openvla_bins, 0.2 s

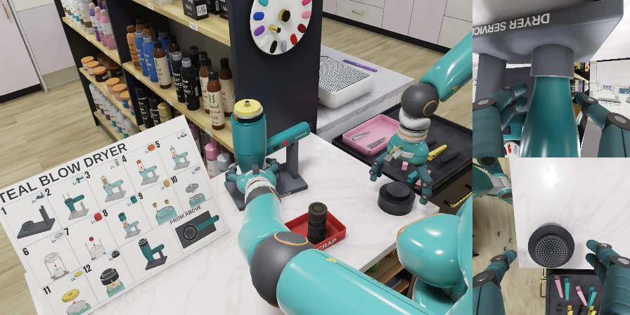R 394 68 978, 7 79 61, -65 -43 63, 109, tips 0 -64 146, 12 62 147, -12 63 147. L 40 26 1040, -6 -29 96, -99 11 -3, 74, tips 0 46 145, 12 -45 147, -12 -45 147. Base. Camera 735, -8 -79 -60

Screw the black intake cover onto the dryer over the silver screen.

129 140 136 128 128 128 193 128 131 127 128 122 127 128 122 127 128 128 128 128 128 128 151 128 128 128 128 128 128 128 128 128 128 128 128
